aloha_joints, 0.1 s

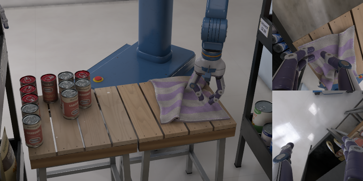R joints 115 0 63 0 -51 -90, 659 -225 683, 0 0 -100, 0 100 0, 126, tips 0 -75 146, 12 74 147, -12 74 147. L joints 112 48 73 -28 -35 85, 483 558 562, 0 0 -100, 31 -95 0, 14, tips 0 16 145, 12 -16 147, -12 -15 146. Torso joints 530. Camera 1599 1037 1358, -70 -47 -54, -56 83 1
[1.962, 0.844, 1.270, -0.494, -0.611, 1.491, 0.11, 0.000, 0.016, 0.145, 0.012, -0.016, 0.147, -0.012, -0.015, 0.146, 2.011, 0.000, 1.108, -0.001, -0.887, -1.570, 1.00, 0.000, -0.075, 0.146, 0.012, 0.074, 0.147, -0.012, 0.074, 0.147, 0.530]

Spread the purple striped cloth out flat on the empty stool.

[1.975, 0.719, 1.311, -0.448, -0.602, 1.552, 0.11, 0.000, 0.016, 0.145, 0.012, -0.015, 0.147, -0.012, -0.015, 0.146, 2.011, 0.001, 1.109, 0.000, -0.886, -1.571, 1.00, 0.000, -0.075, 0.146, 0.012, 0.074, 0.147, -0.012, 0.074, 0.147, 0.530]
